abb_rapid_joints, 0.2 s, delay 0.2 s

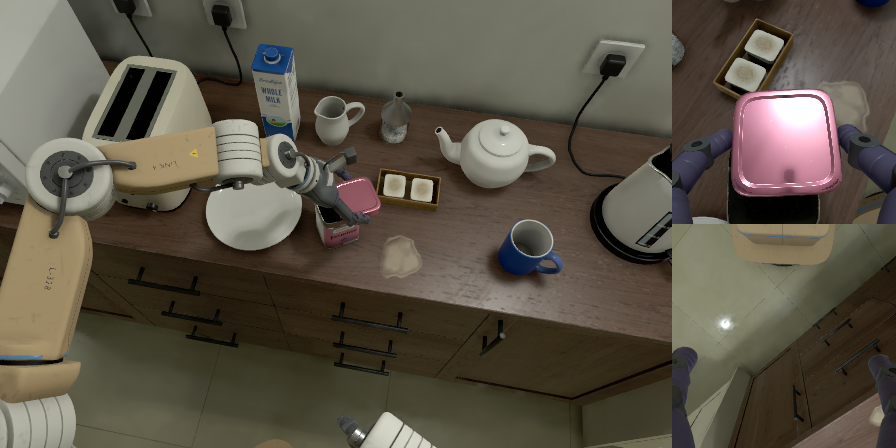R joints 151 -17 -125 80 -39 63 109, 346 16 248, 0 0 -100, 0 100 0, 126, tips 0 -74 146, 0 74 147. L joints 121 49 -131 81 -40 10 -158, 590 405 137, 57 -15 -81, -26 -97 0, 76, tips 0 47 146, 0 -45 146. Torso joints 442. Camera 301 32 952, 25 38 -89, 82 -57 -1
T_ROB_R: MoveAbsJ [151.2,-16.5,-124.7,80.2,-39.3,63.3,109.1], vmax, fine, tool0;
T_ROB_R: g_MoveTo 126.1;
T_ROB_R: Set_thumb [0.0,-74.4,146.1];
T_ROB_R: Set_index [0.0,73.6,146.7];
T_ROB_L: MoveAbsJ [121.4,49.5,-130.6,81.0,-39.9,9.6,-157.9], vmax, fine, tool0;
T_ROB_L: g_MoveTo 75.8;
T_ROB_L: Set_thumb [0.0,47.4,145.9];
T_ROB_L: Set_index [0.0,-45.0,146.4];
Set_torso [441.9];

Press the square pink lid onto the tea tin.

T_ROB_R: MoveAbsJ [151.3,-16.6,-124.6,80.3,-39.4,63.2,109.2], vmax, fine, tool0;
T_ROB_L: MoveAbsJ [121.1,41.5,-133.8,68.6,-47.8,21.9,-160.8], vmax, fine, tool0;
T_ROB_L: g_MoveTo 60.2;
T_ROB_L: Set_thumb [0.0,13.6,138.7];
T_ROB_L: Set_index [0.0,3.0,132.3];
